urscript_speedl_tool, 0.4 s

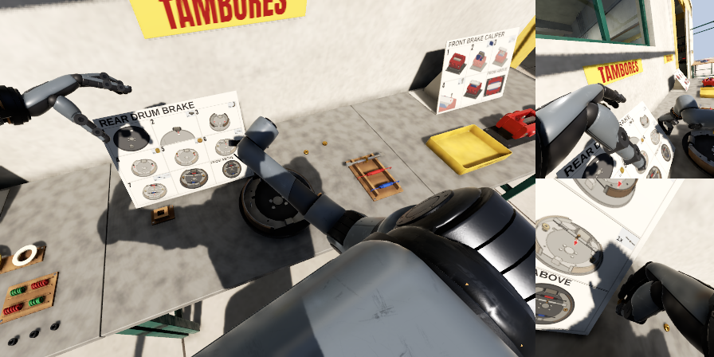R -34 618 574, 0 100 1, -4 -1 100, 6, tips 17 35 123, 25 59 124, 6 56 125, -13 41 59. L -338 314 410, 59 78 22, -26 44 -86, 96, tips 17 13 122, 29 -106 123, 6 -107 125, -18 -107 121. Camera 682, 0 81 59, 100 0 0

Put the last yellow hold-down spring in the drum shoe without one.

speedl(in_tool([-0.013, -0.138, -0.132, 0.01, 0.01, -0.02]), a=5) # right
rq_move(255) # right
set_thumb([0.001, 0.010, -0.005]) # right
set_index([0.000, -0.005, -0.001]) # right
set_middle([0.000, -0.003, -0.002]) # right
set_ring([0.000, 0.003, -0.002]) # right
speedl(in_tool([0.000, 0.000, 0.000, 0.00, 0.00, 0.00]), a=5) # left
rq_move(0) # left
set_thumb([0.000, 0.000, 0.000]) # left
set_index([0.000, 0.000, 0.000]) # left
set_middle([0.000, 0.000, 0.000]) # left
set_ring([0.000, 0.000, 0.000]) # left
